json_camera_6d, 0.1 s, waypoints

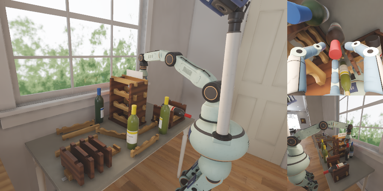R -14 -92 1492, -7 95 30, 98 12 -16, 50, tips 0 -33 147, 29 17 146, -29 16 147. Base. Camera 663, 7 -95 -30
{"arm": {"position": [-0.014, -0.092, 1.492], "rotation": [0.187, -0.281, 0.941, 0.980, 0.123, -0.158], "gripper": 0.050, "thumb": [0.000, -0.033, 0.147], "index": [0.029, 0.017, 0.146], "middle": [-0.029, 0.016, 0.147]}, "base": [0.000, 0.000, 0.000]}

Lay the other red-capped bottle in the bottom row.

{"arm": {"position": [-0.016, -0.073, 1.498], "rotation": [0.186, -0.271, 0.944, 0.979, 0.137, -0.153], "gripper": 0.039, "thumb": [0.000, -0.027, 0.146], "index": [0.024, 0.014, 0.145], "middle": [-0.023, 0.014, 0.146]}, "base": [0.000, 0.000, 0.000]}
